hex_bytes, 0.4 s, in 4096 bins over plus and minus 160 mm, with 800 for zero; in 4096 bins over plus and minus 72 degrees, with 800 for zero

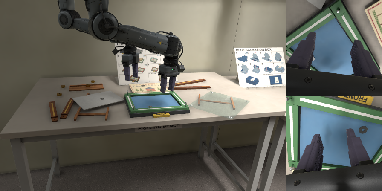R 126 366 1018, -5 100 4, -81 -2 -59, 42. L -53 344 1137, 6 100 -4, 54 0 84, 61. Base. Camera 485, 1 37 93, 100 -3 0

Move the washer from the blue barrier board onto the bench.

661AFE8FF823851A388DF800800800800800800598800800800
